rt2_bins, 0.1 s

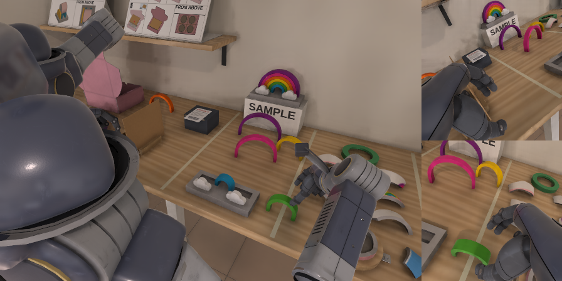R 553 -134 100, -19 38 -91, 90 44 0, 58, tips 15 10 124, 24 84 126, 6 83 125, -10 40 66, -21 39 60. L 201 340 152, 34 -30 -89, -94 -17 -30, 48, tips 15 -16 124, 24 -79 126, 7 -78 125, -10 -40 66, -21 -39 59. Base. Camera 101 -403 576, 46 70 -55, 83 -56 -1

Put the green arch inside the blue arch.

0 128 129 125 128 128 128 107 128 131 128 128 125 128 128 125 128 128 128 128 128 128 128 128 128 128 128 128 128 128 128 128 128 128 128 128 128 128 128 128 128 128 128 128 128 128 128 128
